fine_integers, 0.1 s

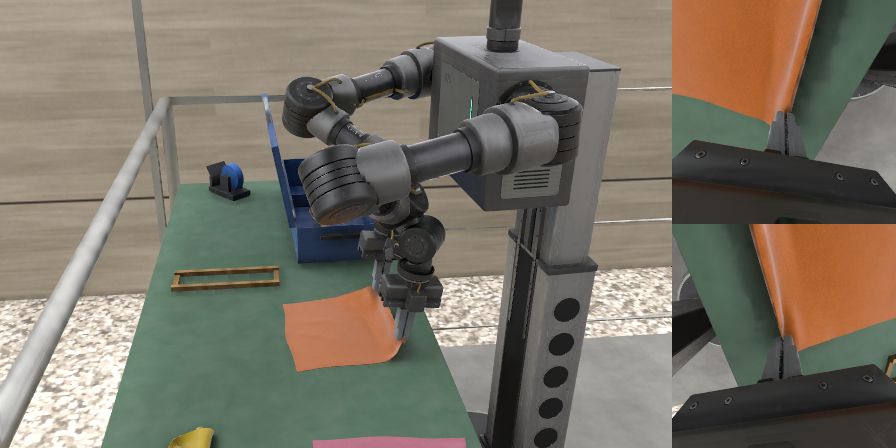R 286 3 45, 15 1 -99, 99 1 15, 2. L 287 197 45, 14 -4 -99, -99 -2 -13, 2. Base. Camera 615 1271 786, -16 -90 -41, -98 18 0
28577,310,4452,21382,21641,1741,210,28682,19666,4532,-21861,21569,-1950,183,0,0,0

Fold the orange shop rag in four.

29297,126,6098,21406,21643,1619,0,29575,19768,6116,-21895,21610,-1813,0,9,-1,0
